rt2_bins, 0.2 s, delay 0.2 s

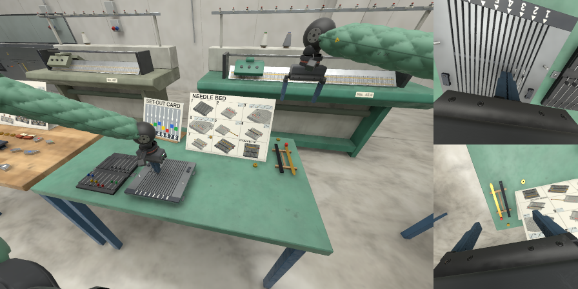R 803 -185 369, 0 0 -100, 0 100 0, 110. L 575 391 69, 4 1 -100, 0 100 1, 1. Base. Head 12 37. Camera 149 18 589, 78 16 -60, 20 -98 0

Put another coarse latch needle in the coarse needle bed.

0 128 128 128 128 128 128 0 128 128 128 128 128 128 255 128 128 128 128 128
